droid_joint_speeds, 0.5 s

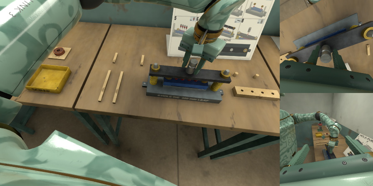R joints 52 40 6 97 -92 116 -94, 453 -259 1231, 2 100 -9, 95 1 30, 110. L joints 111 4 -107 73 -101 93 -163, 522 -12 986, 0 0 -100, 36 93 0, 38. Torso joints 308. Base. Camera 143 27 1331, 51 21 -84, 38 -92 0

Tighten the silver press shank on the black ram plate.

[0.00, 0.00, 0.00, 0.00, 0.00, 0.00, 0.00, 0.00, -0.05, 0.01, 0.08, -0.01, -0.11, 0.08, 1.59, 0.65, -0.001, 0.000, 0.000, 0.000]
